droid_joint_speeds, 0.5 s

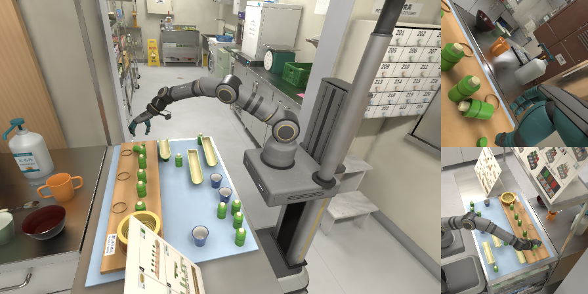R joints 25 57 -19 58 -113 -45 91, 628 -280 108, 18 -9 -98, 95 26 15, 43, tips 13 12 105, 18 67 106, 3 67 105. Torso joints 580. Base. Camera 534 706 651, -25 -81 -54, -97 25 6

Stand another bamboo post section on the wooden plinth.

[0.00, 0.14, 0.03, -0.24, -0.13, -0.24, -0.46, 0.47, 0.000, 0.000, 0.000, 0.000, 0.000, 0.000, 0.000, 0.000, 0.000, 0.000, 0.000, 0.000, 0.000]
